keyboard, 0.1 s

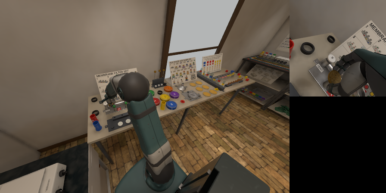R -289 580 574, 0 100 0, -59 0 81, 33, tips 15 22 124, 24 70 125, 6 71 126. Base. Head -38 41. Camera 709, 0 65 76, 100 0 0

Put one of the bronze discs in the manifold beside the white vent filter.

> a4 r1 w21 e1 x15
